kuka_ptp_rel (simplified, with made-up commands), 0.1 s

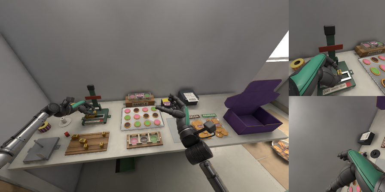R joints -22 14 -9 132 -36 -14 144, 455 -142 274, 71 68 17, 70 -71 -9, 96, tips 15 -12 123, 21 106 124, 4 106 125, -13 107 122, -28 104 102. L joints 35 39 -29 68 80 -45 7, 612 257 81, 4 -60 -80, -100 -5 -1, 5, tips 16 -33 124, 17 -61 125, 7 -45 63, -10 -43 56, -22 -42 50. Torso joints 326. Base. Camera 109 -9 594, 77 -9 -63, -11 -99 1

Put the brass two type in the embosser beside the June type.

L: PTP_REL {A1 -0.18, A2 -0.33, A3 0.02, A4 -0.58, A5 0.02, A6 0.42, A7 -0.42}
L: GRIP(0.0)
